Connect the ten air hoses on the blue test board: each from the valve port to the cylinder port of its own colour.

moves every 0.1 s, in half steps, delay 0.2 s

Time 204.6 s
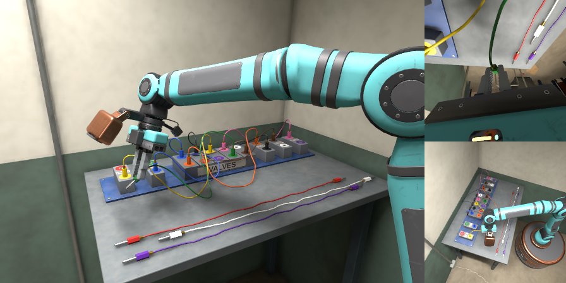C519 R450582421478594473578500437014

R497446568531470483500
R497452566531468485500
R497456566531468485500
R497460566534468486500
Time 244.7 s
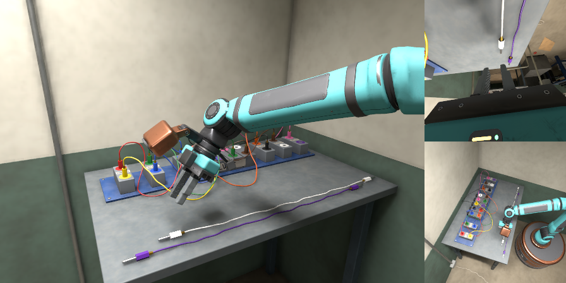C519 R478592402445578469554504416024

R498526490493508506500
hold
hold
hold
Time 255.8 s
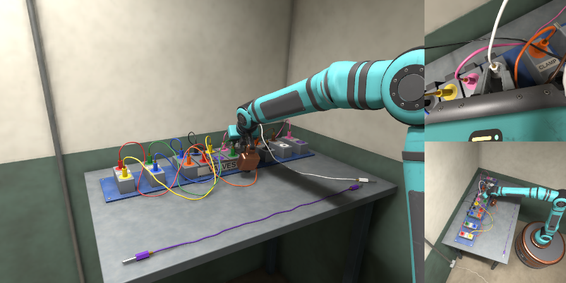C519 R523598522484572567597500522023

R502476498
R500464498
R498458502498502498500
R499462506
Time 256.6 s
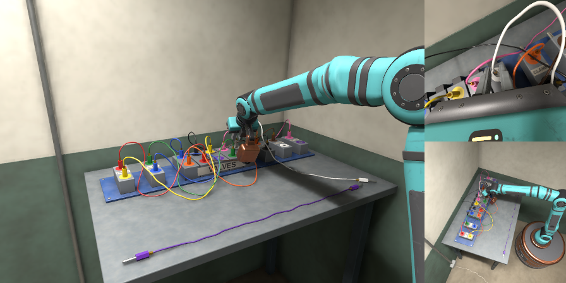C519 R524590524485573566598500521019

R502496498502500502481
hold
hold
hold
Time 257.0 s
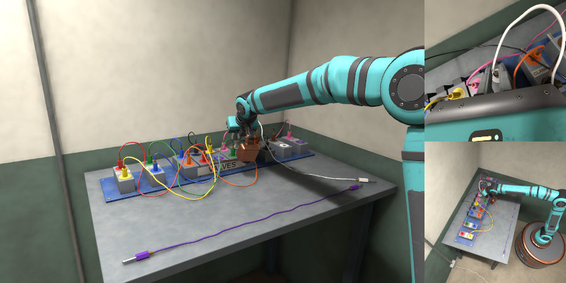C519 R524590524485573567598500521008

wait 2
R500502498498500498500
R500508498
R500518500496500499500
R500526500496500499500
R500534500
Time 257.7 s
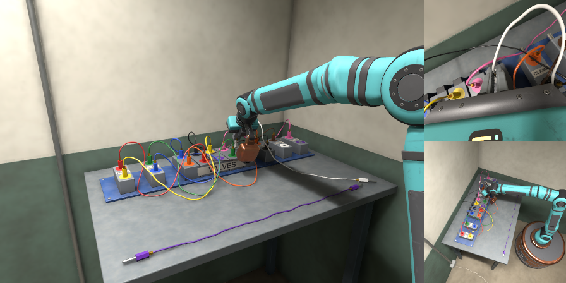C519 R524590524485573567598500522007

R500540500493500497500
hold
hold
R500536502
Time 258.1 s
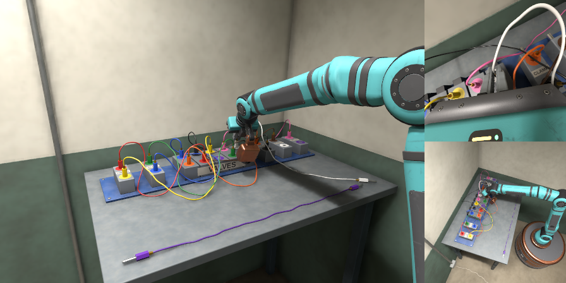C519 R524590524485572567598500522007

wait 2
R500516500496500499500
R500500500498500498500
R500496498500500500500
R502494498500500500518
R502494498
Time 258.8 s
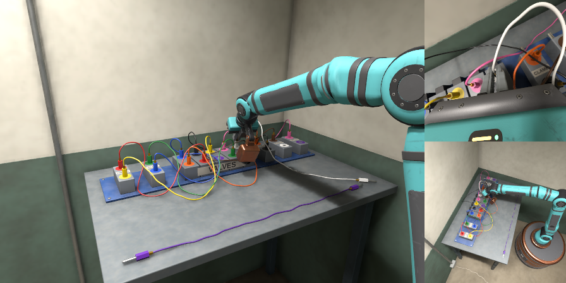C519 R524591524485573567598500522007

hold
hold
R501494496
R501482494
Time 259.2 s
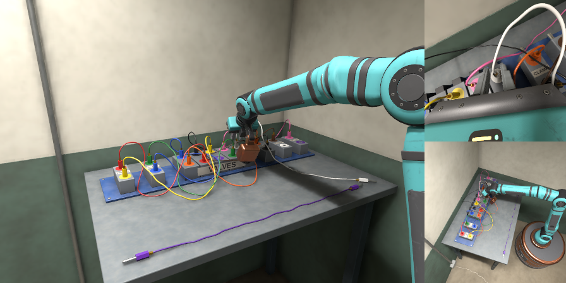C519 R524590524485573567598500522025

R501466487500502500500
R504442481497508505500
R504424474494518508500
R508414472487534517500
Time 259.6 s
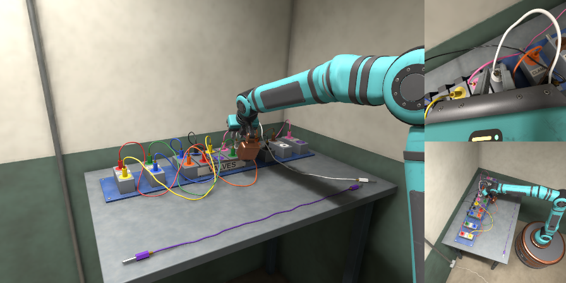C519 R524587523485573567598500521025

R511416469483552524500
R527426465479576535500
R545444461479594542500
R568470456482608549500
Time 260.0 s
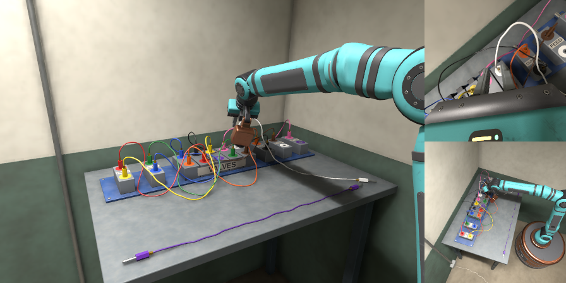C519 R525574519492577563599512499025

R586496454487618550500
R602512452493624549500
R610522453496626546500
R615526454502628545500
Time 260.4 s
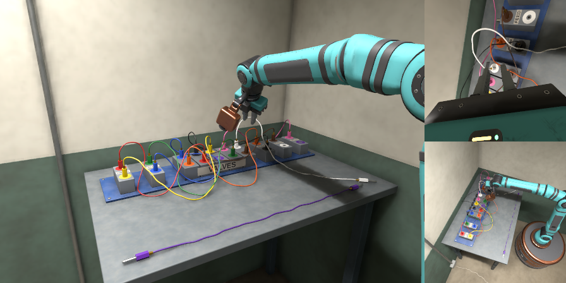C519 R537569511507583555572534439025

R614526452507630541500
R617528453512630536500
R617526453517630531500
R619526453522630526500
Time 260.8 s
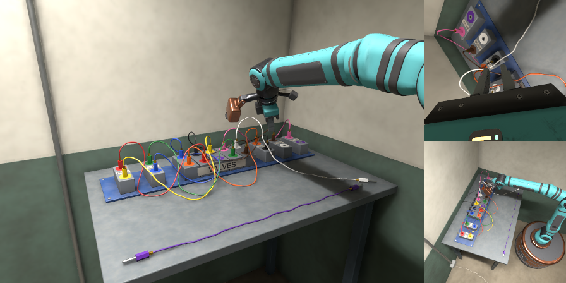C519 R556574504523587544499545411025

R618526451526630523500
R618526451531630520500
R618526449536630514500
R620524448541630509500
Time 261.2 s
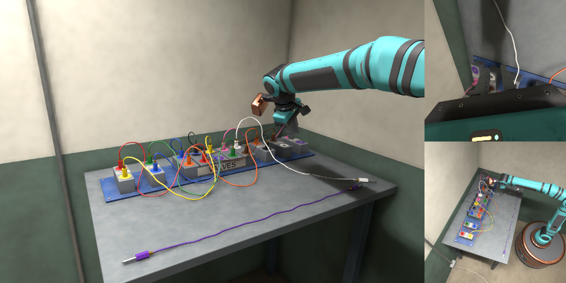C519 R577579496538587531432549445025

R617524447544628504500
R617524447549626499500
R617526445552624496500
R615526445556622492500
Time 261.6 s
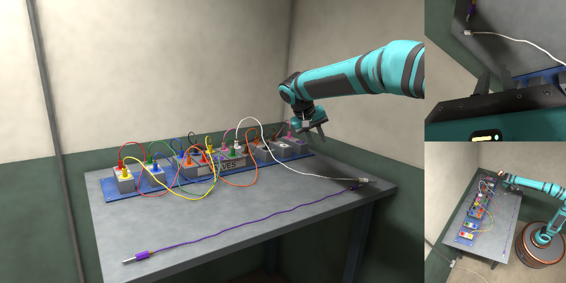C519 R595583488549585518413548511025

R611528446557620487500
R598534453555612481500
R581542459552600478500
R561548470546584475500
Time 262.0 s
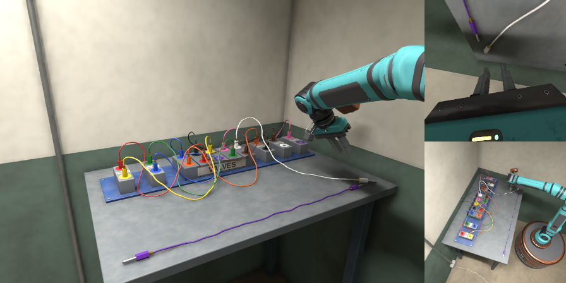C519 R617589478561579502456531584025

R540550479538568477500
R526544488527550482500
R515534493519534485500
R507522494510520492500
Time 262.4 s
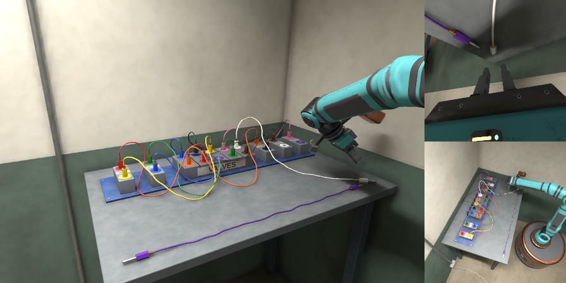C519 R627597473569572490506508599025

R503512495507510494500
hold
hold
R500498498500502500500
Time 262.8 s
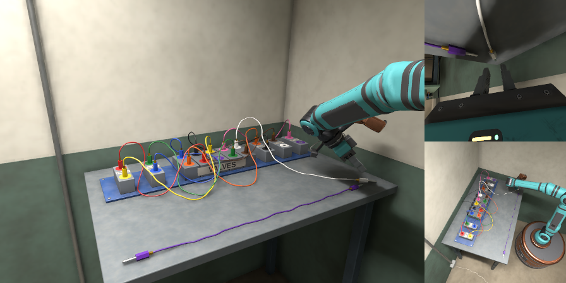C519 R629601473571569486519500598025

hold
hold
hold
hold
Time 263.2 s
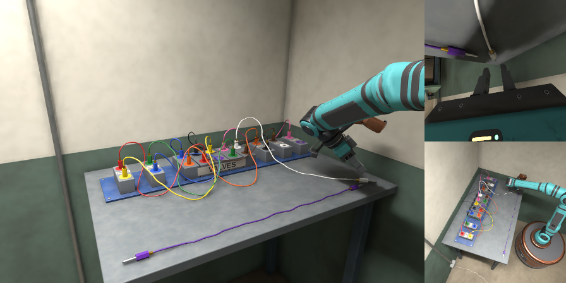C519 R629602473571569486520500598025

hold
R498496498
hold
R497496497
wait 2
R502504498500498500500
R505514497
R509524496
R511532495500498498500
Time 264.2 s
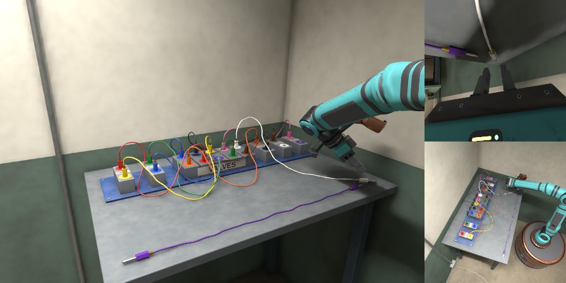C519 R629601473571569486520500598025

R509536496
R507536496
R505528495
R503520495
